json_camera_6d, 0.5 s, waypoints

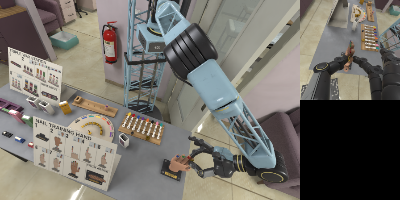R 202 281 648, -73 22 65, 27 -78 56, 9, tips 0 -16 175, 30 96 176, 0 16 178, -30 95 177. Base. Camera 884, 15 -64 -76
{"arm": {"position": [0.202, 0.281, 0.648], "rotation": [-0.634, -0.582, -0.509, 0.267, -0.782, 0.563], "gripper": 0.009, "thumb": [0.000, -0.016, 0.175], "index": [0.030, 0.096, 0.176], "middle": [0.000, 0.016, 0.178], "ring": [-0.030, 0.095, 0.177]}, "base": [0.000, 0.000, 0.000]}

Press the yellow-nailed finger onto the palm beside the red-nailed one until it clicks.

{"arm": {"position": [0.200, 0.284, 0.652], "rotation": [-0.636, -0.581, -0.508, 0.265, -0.783, 0.563], "gripper": 0.000, "thumb": [0.000, 0.002, 0.166], "index": [0.030, 0.096, 0.176], "middle": [0.000, -0.017, 0.161], "ring": [-0.030, 0.095, 0.177]}, "base": [0.000, 0.000, 0.000]}
